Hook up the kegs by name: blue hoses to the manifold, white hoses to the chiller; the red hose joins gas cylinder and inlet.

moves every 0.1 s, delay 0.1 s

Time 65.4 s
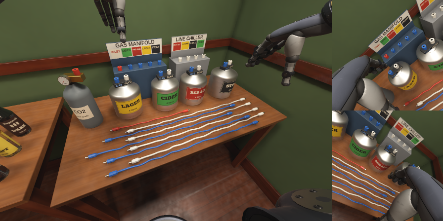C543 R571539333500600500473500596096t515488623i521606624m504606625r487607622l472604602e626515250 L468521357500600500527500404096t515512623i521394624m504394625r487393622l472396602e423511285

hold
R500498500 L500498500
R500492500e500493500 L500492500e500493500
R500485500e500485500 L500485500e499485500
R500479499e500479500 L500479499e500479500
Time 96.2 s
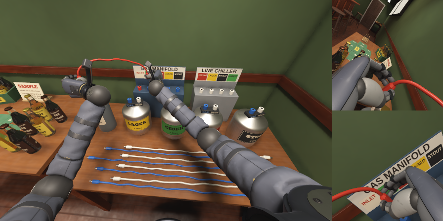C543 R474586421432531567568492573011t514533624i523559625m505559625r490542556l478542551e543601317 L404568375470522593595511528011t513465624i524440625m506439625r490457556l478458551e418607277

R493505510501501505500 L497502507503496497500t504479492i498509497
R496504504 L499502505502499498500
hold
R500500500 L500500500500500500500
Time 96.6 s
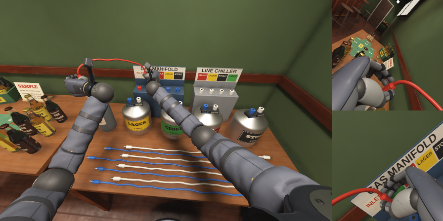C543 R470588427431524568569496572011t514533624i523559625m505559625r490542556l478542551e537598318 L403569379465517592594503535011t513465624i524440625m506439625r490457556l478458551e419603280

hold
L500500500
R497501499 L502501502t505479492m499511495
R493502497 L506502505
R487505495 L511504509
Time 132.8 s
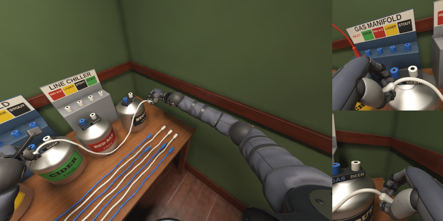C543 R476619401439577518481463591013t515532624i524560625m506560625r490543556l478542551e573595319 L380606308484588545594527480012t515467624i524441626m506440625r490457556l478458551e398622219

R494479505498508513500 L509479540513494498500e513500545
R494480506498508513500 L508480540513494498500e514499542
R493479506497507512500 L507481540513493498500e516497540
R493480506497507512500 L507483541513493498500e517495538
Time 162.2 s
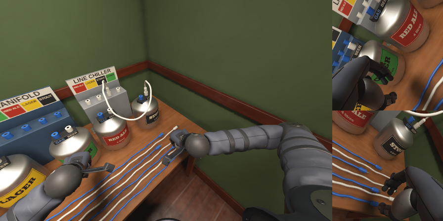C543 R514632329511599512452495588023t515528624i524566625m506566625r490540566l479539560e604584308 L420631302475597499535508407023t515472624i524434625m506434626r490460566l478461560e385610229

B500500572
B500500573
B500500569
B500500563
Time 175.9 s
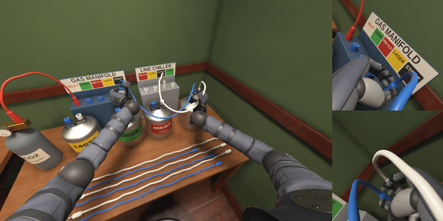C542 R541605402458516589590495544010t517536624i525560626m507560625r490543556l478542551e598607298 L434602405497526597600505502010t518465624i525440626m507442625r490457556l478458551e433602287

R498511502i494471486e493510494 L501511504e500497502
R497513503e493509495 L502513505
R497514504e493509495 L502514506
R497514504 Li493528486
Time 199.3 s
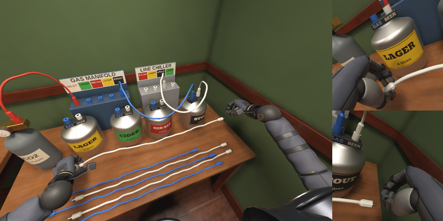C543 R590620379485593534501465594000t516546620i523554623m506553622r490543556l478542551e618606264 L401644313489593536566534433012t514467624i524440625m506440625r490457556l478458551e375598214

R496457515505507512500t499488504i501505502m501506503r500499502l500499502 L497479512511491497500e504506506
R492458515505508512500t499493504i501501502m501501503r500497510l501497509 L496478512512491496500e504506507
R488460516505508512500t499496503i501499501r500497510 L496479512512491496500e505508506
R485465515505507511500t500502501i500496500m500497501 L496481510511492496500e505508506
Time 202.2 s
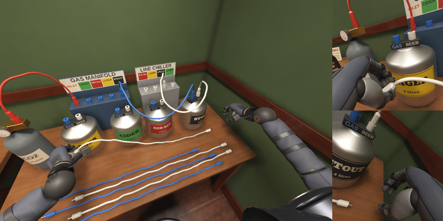C543 R589632377494596528484471595023t515528625i524566625m506565625r491540566l479539560e619604265 L399630321487582556580542457012t514467624i524440625m506440625r490457556l478458551e378603217

R481535499495493488500
R474531503495493488500
R471524505495494489500
R473517507496495491500
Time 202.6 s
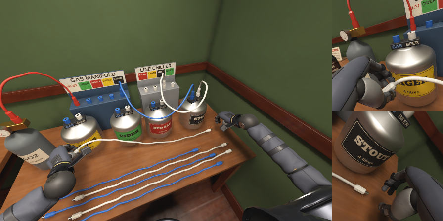C543 R582647376509597520469483594023t515528625i524566625m506565625r491540566l479539560e615607270 L399630321487582556580542457012t515467624i524440625m506441625r490457556l478458551e378603217

R480512506497496494500
R489508504498498496500
R495505501499499497500
hold
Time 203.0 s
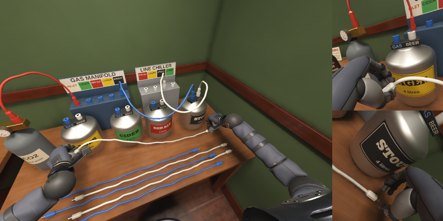C543 R573654378519597516462492592023t515528625i524566625m506565625r491540566l479539560e609611277 L399631321487582556580542457012t515467624i524440625m506441625r490457556l478458551e379603217

hold
R500500501
R499504503
R497510506
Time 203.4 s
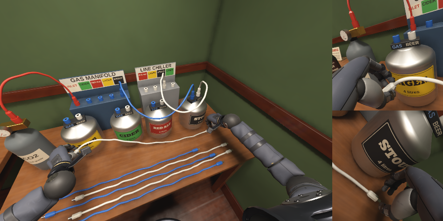C543 R573654379520597516462492592023t515528625i524566625m506565625r491540566l479539560e609611277 L399630321487582556580542457012t515467624i524440625m506441625r490457556l478458551e378603217

R495517508
R496521509501500501500
R497520506 Lt502478492m500509496
R499516502500500500500
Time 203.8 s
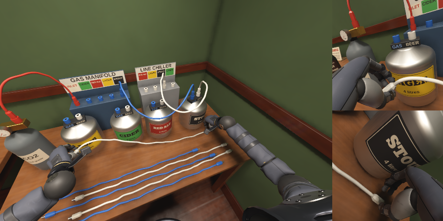C543 R571662382519597516462492592023t515528625i524566625m506565625r491540566l479539560e605614279 L399631321487582556580542457012t515467624i524440625m506441625r490457556l478458551e379603217

R500511501
R500508500
R500506500
R500504500
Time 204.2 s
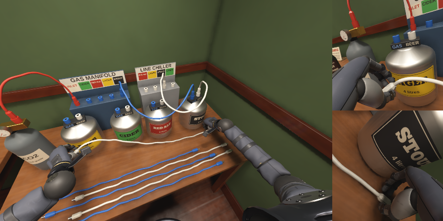C543 R571667382519597516462492592023t515528625i524566625m506565625r491540566l479539560e602615279 L399630321487582556580542457012t514467624i524440625m506440625r490457556l478458551e378603217

R500502500
hold
hold
Rt500506500i500496500m500496500
hold
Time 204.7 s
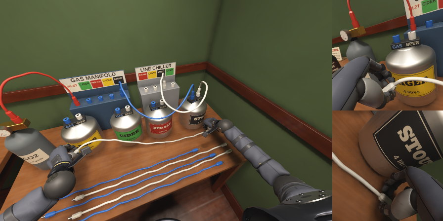C543 R571667383519597516462492592023t515528624i524566625m506565625r491540566l479539560e602616279 L399630321487582556580542457012t514467624i524440625m506440625r490457556l478458551e378603217

Rt500506500i500496500m500496500
Ri500495500m500495500
Rt501504499i499499500m500499500
Rt502511496i499496498m500497498r499500499l500501498
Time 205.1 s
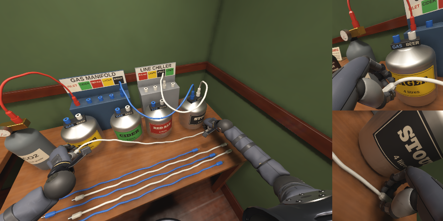C543 R571667383519597516462492592015t514532625i524562626m506561625r491540566l479539560e602616279 L399630321487582556580542457012t514467624i524440625m506440625r490457556l478458551e379603217

Rt502519493i498493497m500494496r500500497l501500497
Rt502521493i499491497m500491496r500500497l501500497
Rt502519493r500500497l501501497
Rt502515495i499492497m499493497r500500497l501500497
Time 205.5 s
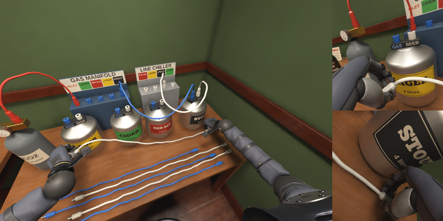C543 R571668383519597516462492592013t515534624i524562625m507561625r490540563l479539557e602616279 L399630321487582556580542457012t514467624i524440625m506440625r490457556l478458551e378603217

Rt502512496i498493498r500500497l500500498
Rr500500497l500500498
Rm500494498r500501497l500500498
Rl500501498
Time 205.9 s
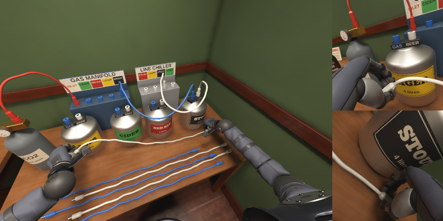C543 R571668383519597516462492592013t515534624i523562625m506561625r491540560l479539554e602616279 L399630321487582556580542457012t514467624i524440625m506440625r490457556l478458551e378603217

R500500500
R500498500t501514495m499493497r499501499l500501499 L500499500
R500494499501502502500l500501499 L501496500501499499500
R502485500502503505500t501515495r499501499 L502492501503498499500
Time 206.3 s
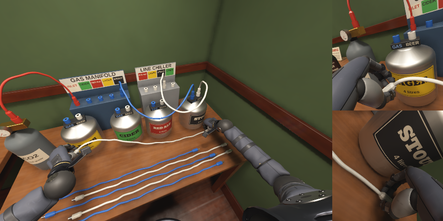C543 R571667382519597516462492592013t515534624i523562625m506561625r490541557l479540552e602616279 L399630321487582556580542457012t514467624i524440625m506440625r490457556l478458551e378603217

R507473501504505508500i499492497r500501499l500501499 L504487502504498498500
R515464502505507511500 L504483503506497497500
R520459504505508512500 L503482504507496497500
R523457506505508512500 L502483504507495497500
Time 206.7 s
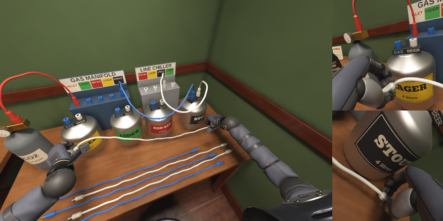C543 R574657383509597520471483594013t514534624i523562625m506561625r490542556l478542551e606614276 L400625322487579560583542462012t514467624i524440625m506440625r490457556l478458551e379604218

R524457507504508512500 L500485505507495497500
R523456508504508512500 L499486506507495497500
R522456509505508512500 L497487506508495497500
R519456510505508512500 L497488506508495497500e503503506
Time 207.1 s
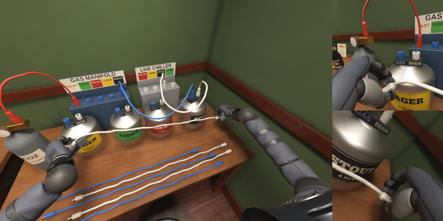C543 R582640386496596526484474595013t514534624i523562625m506561625r490542556l478542551e612608274 L400619324486574566586542472012t514467624i524441625m506440625r490457556l478458551e382607221

R515455511505508512500t501516495m500492497r500501500 L495488506507495497500
R512455511505509512500t501519493i499491497m500491496 L494489506507495497500t506476491i499506498
R505455511505509512500t501515495i499493498m500493497 L495490506507495496500t503489496i499504499m499506498
R499456511505509513500 L495490506508495496500t501511504i501494503m500496503r500501502l500501502
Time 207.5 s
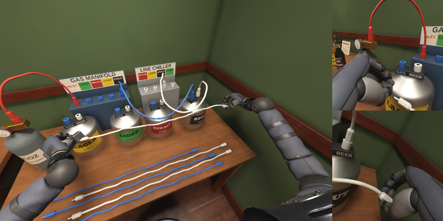C543 R589618391480591536504464593013t514534624i523561625m506561625r490543556l478542551e614606276 L399613328484566574590540484000t514454620i523447623m506446622r490457556l478458551e383609224

R493458512505509513500i499493498 L495489506508495497500t500506504i501499502m500500503r500503510l501503509
R486459512505509513500 L496489507507495497500t500504503i501500502m501501502r500502510
R480461512505509513500 L495490507507495497500t500498501i500504500m500504500
R484475508503506509500 L496493504505497498500t500496500i500505500m500504500
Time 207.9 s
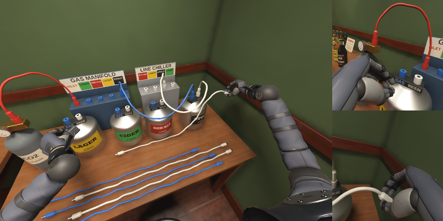C543 R587601396470584544522461589013t514534624i523561625m506561625r490543556l478542551e610606283 L397608330482559579593537494002t515461624i524444625m506445625r490460562l479461557e386611227

Lt501492497i499505498m500504498r500500499l500499499
R499499500 Lt502483494i498508497m499508496r500500497l500500497
Lt502482493i498508496m499509495l501500497
Lt501492498i499504499m500504499r500500497l501499497
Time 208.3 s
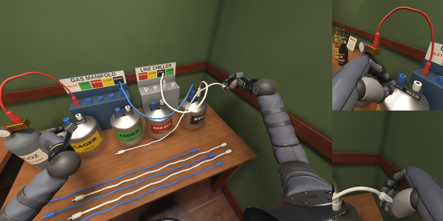C543 R582592399465579550532460586013t514534624i524561625m506561625r490543556l478542551e607607287 L395606332480555582594535499000t515457624i523449625m506449625r490460565l479461559e387612228

Lt500499500i500502500m501501500r500500497l501499497
Lr500500497
Lt500497499m500502499r500499498l500499498
hold
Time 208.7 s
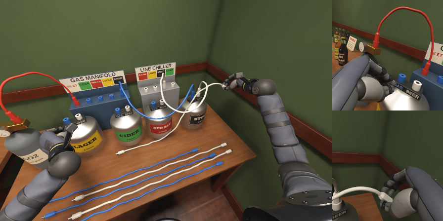C543 R582592399465579550532460586013t514534624i524561625m506561625r490543556l478542551e606607287 L395606332480555582594535499000t515457624i524448626m507449625r490460561l479460555e387612228

Ll500500501
Li499502499r500500501
hold
R500499500
hold
Rt500514496 L501499497499501500500t500500499i500500499m499500500r500500501
L504499492498503501500t500507500i500494500m500493500r500500502l500500502
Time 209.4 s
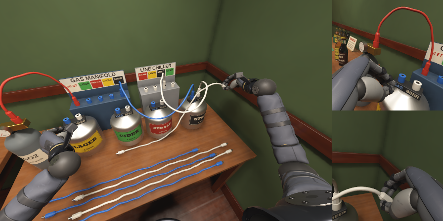C543 R582592399465579550532460586013t514534624i524561625m506561625r490543556l478542551e606607287 L395606332480555581594535499000t515457624i524448625m506449625r490459561l479460555e387612228

L509502488495507502500t500514500i501488500m500486500l500501504
L513506487491510503500t500513500i500487500m500487500r500500502l500501504
L517512491489512504500t500509500m500492500r500500502
L520518497489513504500
